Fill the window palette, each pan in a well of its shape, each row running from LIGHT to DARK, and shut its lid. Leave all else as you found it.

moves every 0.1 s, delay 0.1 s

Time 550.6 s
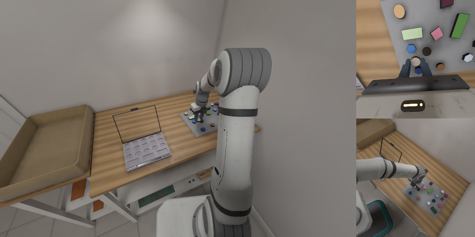C544 R527642396500600500592500539027e529531319

R446499477
R447499477
R447499477
R447499477
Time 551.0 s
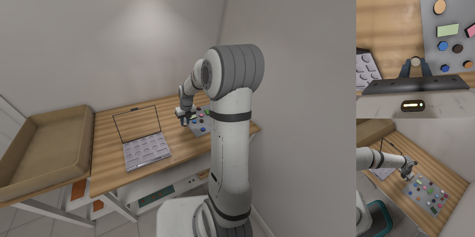C544 R505642386500600500592499539027e521528313

R446499477
R447500478
R447499478
R447499478
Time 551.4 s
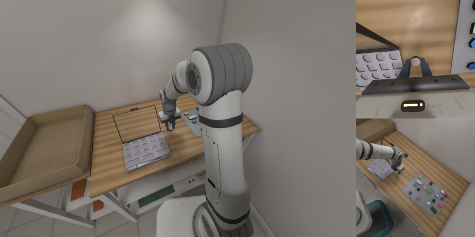C544 R484641377500600501592499539027e513527309

R446500477
R446500477
R446500478
R447500478499500501500
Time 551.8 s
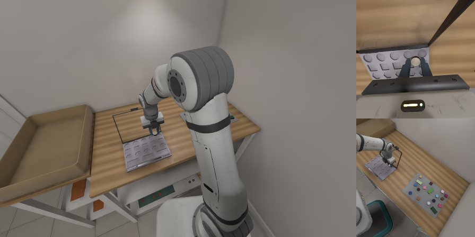C544 R462641368501600501592499539027e505528306

R447501479
R449502480
R452504482
R461507486
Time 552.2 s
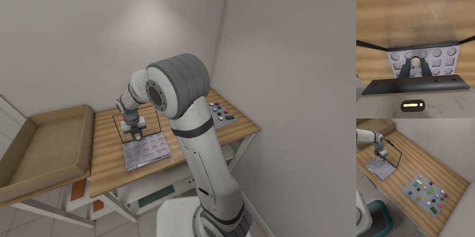C544 R440641360500600500592500539027e495531305

R470509490
R482509495
R491509497
hold
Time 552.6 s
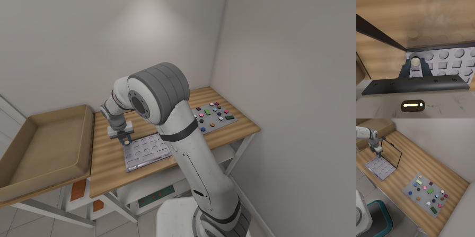C544 R428645355500600500592500539027e487535306

hold
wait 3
R500500500
hold
hold
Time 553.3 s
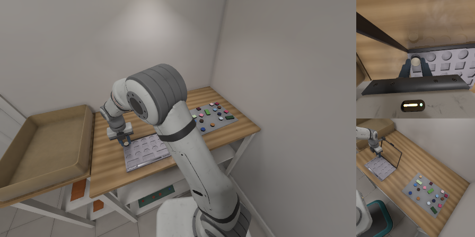C544 R427646355500600500592500539027e486536306

R500503500
R500505500500499500500
R500506500
R500505500
R500504500
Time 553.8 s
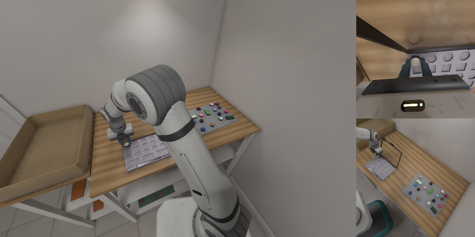C544 R427648355500600500592500540027e486536306

R500504500
R500504500
R501503500
R500502500
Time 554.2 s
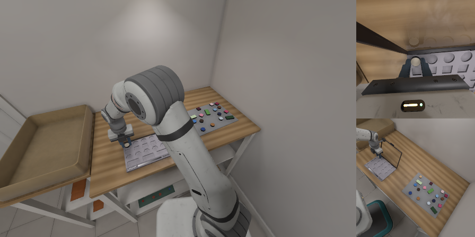C544 R427650355500600500592500540027e485537307

hold
hold
R500500499500500500510
R500500500500500500507
hold
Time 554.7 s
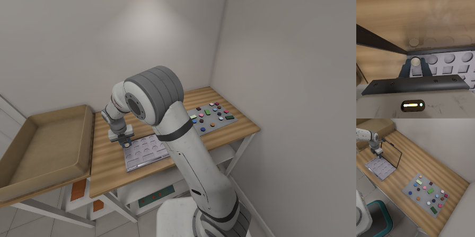C544 R427650355500600500592500540027e485537307

hold
hold
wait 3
R501493499
R503486501
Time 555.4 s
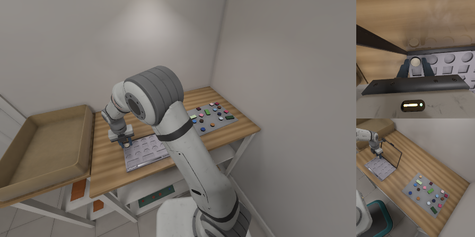C544 R427650355500600500592500540034e485537307

R513479506
R524478513500500500503
R537480519
R545484522
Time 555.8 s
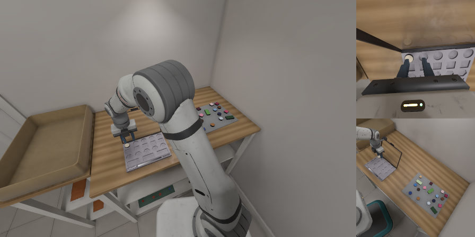C544 R433642358499600500592500540034e490534306

R548487524
R549489525
R549491525
R550493525
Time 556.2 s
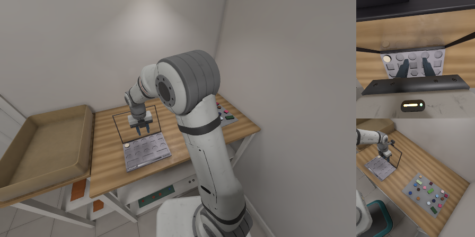C544 R453637368499600500592501540037e500530306

R550494525
R550495525
R551497524
R550499525
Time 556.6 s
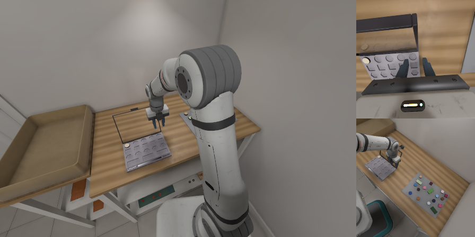C544 R473635378499600500592501540037e509528308

R549501527
R547502530
R543504535501500499500
R539506539
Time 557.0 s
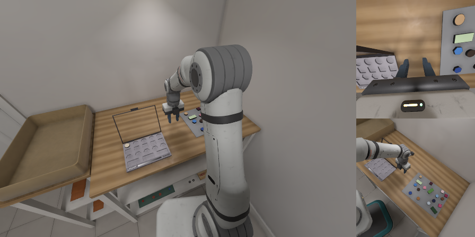C544 R493635389499600499592501540037e516529313

R533510544
R527511546
R521513546
R518513543
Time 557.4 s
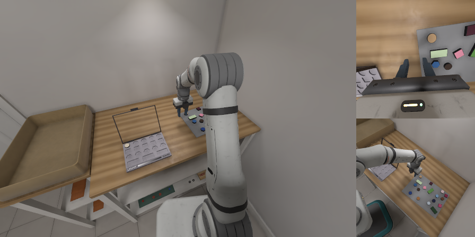C544 R506639407500600500592500540037e520535325

R514513536
R511512527
R506510516
R503508509
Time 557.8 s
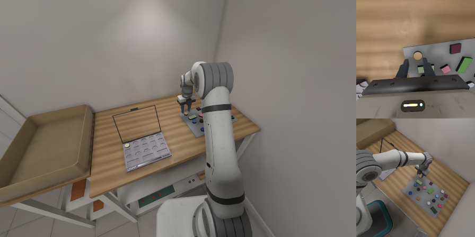C544 R511644420500600499592500540037e522544337

R501505503
hold
hold
hold
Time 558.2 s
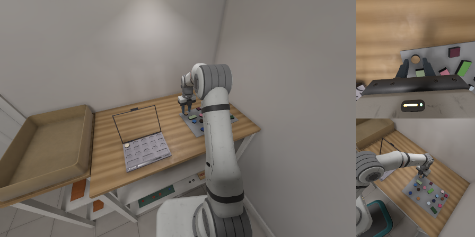C544 R512646422500600500592500540037e522547339

hold
R500504500
R500508499
R500509499
R500507500
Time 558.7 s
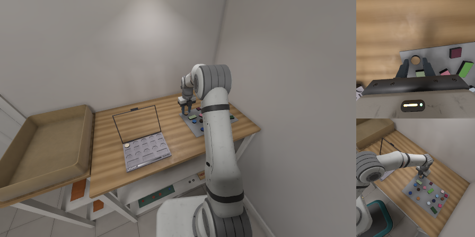C544 R512648422500600500592500540037e522547340

R500505500
hold
hold
R500500500500500500487
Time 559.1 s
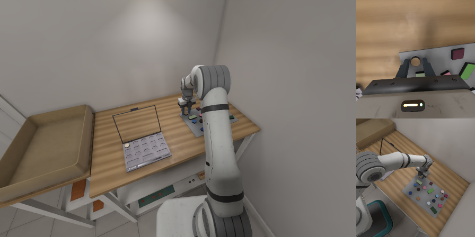C544 R512650422500600500592500540037e522548340

hold
hold
hold
hold
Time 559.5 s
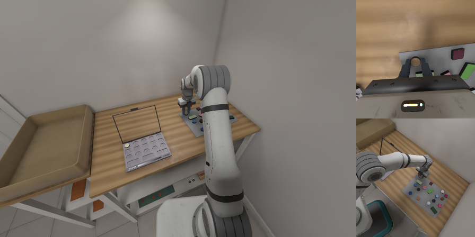C544 R512650422500600500592500540027e522548340

hold
R500493499500500500496
R499485498
R495479490
R490478479
R484481464
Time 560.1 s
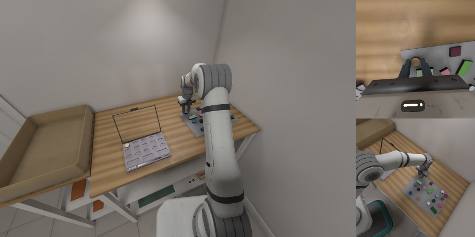C544 R511645420500600500592500540027e522545338

R480486455
R476491451
R473493451
R469493453
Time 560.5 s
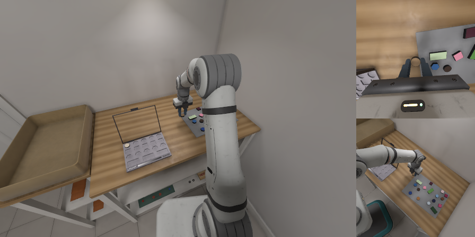C544 R503639404500600501592500540027e519535325

R466493456
R462494460
R458495463
R454498467
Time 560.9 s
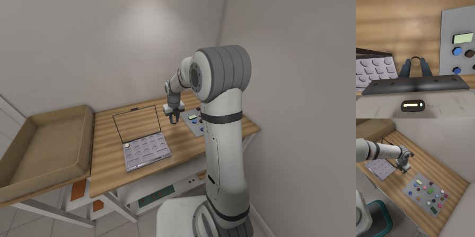C544 R490637386500600501592499540027e516528312

R452500470
R451503473
R450505475
R449508477499500501500
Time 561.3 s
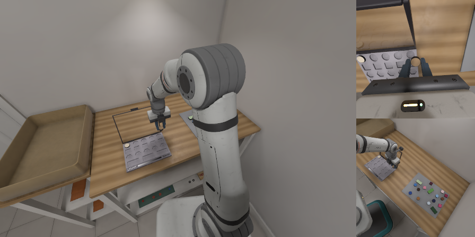C544 R471637374501600501592499540027e509527306

R449510479
R452512480
R456512482
R464512485
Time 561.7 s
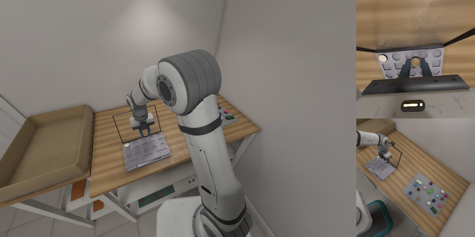C544 R450640365500600500592500540027e500530306

R472511489
R482509494
R490508497
R497504499500500500500
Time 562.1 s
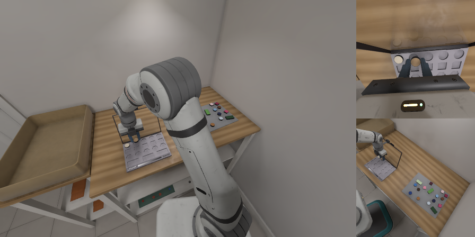C544 R438645360500600500592500540027e492533307

hold
hold
R500500500
hold
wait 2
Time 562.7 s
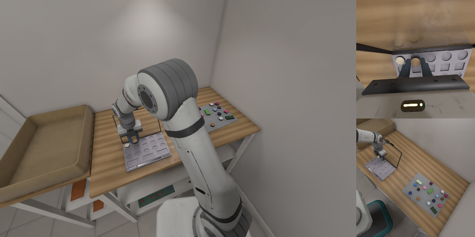C544 R437646360500600500592500540027e491534307

R500503500
R500505500
R500506499
R500505499
R500505500
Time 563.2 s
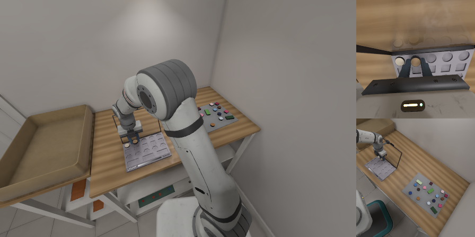C544 R437648360500600500592500540027e491534308

R500505500
R500504500
R500503500
hold
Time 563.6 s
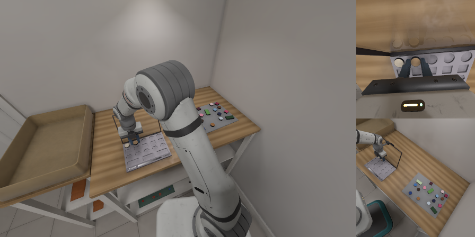C544 R437650360500600500592500540027e490535308

hold
R500500500500500500510
R500500500500500500507
hold
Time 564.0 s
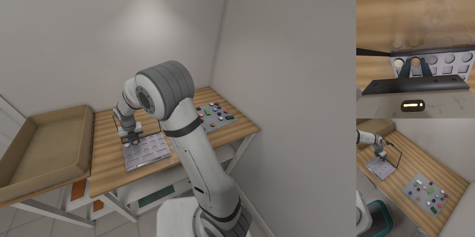C544 R437650360500600500592500540029e490535308

hold
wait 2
R500492500
R503484500
R514476504
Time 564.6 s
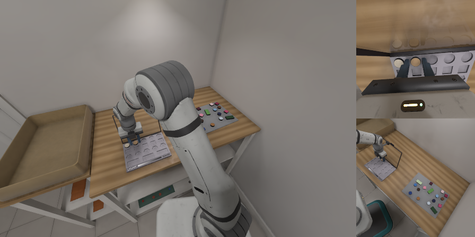C544 R437650360500600500592500540034e490535308

R528475509500500500503
R543480513
R552488515
R556494517
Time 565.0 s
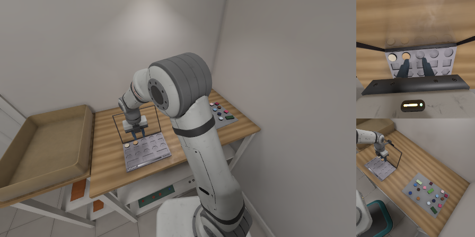C544 R447640363500600500592500540037e499530305

R557497518
R557499518
R557500517
R557500517
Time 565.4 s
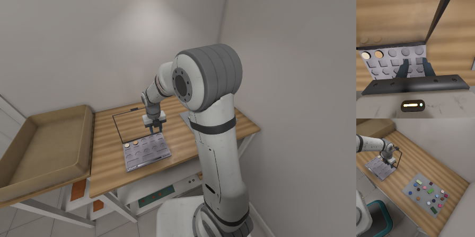C544 R470639370500600500592501540037e509526305

R558499517
R558499518
R557499518
R557500518501500499500
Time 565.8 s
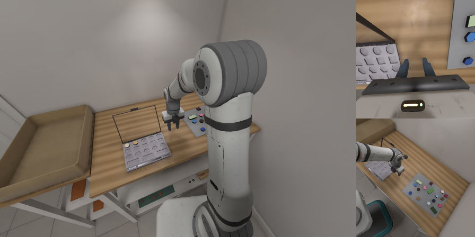C544 R494639376499600499592501540037e518525306

R557500518
R557500517
R557500518
R558500518
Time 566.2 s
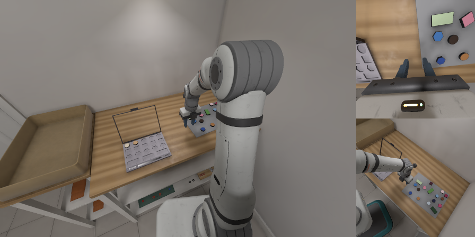C544 R517639383499600500592501540037e526526309

R557501518
R555504516
R551507516
R541511513
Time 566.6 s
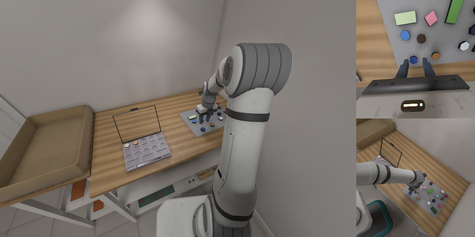C544 R540639390499600500592501540037e534528314

R530514510
R517514505
R508512502
hold
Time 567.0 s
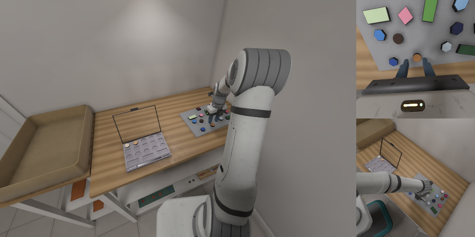C544 R553644394500600500592501540037e540532320

hold
R500500500
hold
hold
R500504500
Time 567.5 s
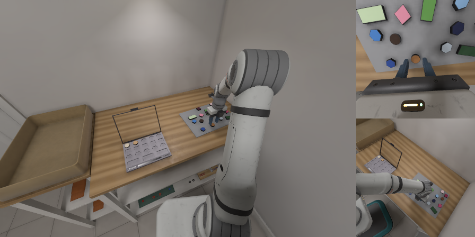C544 R553646394500600500592500540037e540532321

R500509500
R500510500
R500508500
R500504500
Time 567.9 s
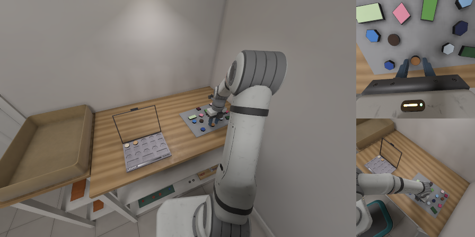C544 R553649394500600500592500540037e540533322

R500503500
hold
R500500500500500500487
hold
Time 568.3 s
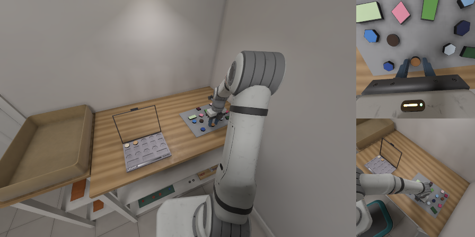C544 R553650394500600500592500540037e541534323

hold
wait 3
R500500499500500500496
hold
hold
